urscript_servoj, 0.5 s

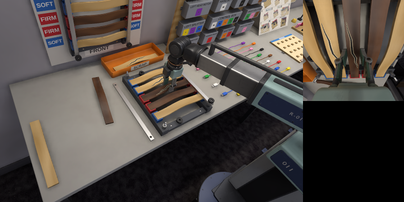R joints 74 84 89 89 0 -84 105, 220 -612 836, 0 0 -100, -1 100 0, 35. Torso joints 638. Base. Camera 726 -148 1517, -43 -47 -77, -84 53 14
servoj([1.2993, 1.4696, 0.089, 0.089, -0.0030, -1.4691, 1.8335])
rq_move(162)
set_torso([0.638])
set_base([0.000, 0.000, 0.0000])

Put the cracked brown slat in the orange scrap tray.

servoj([1.2843, 1.4826, 0.090, 0.090, 0.0413, -1.4683, 1.8443])
rq_move(255)
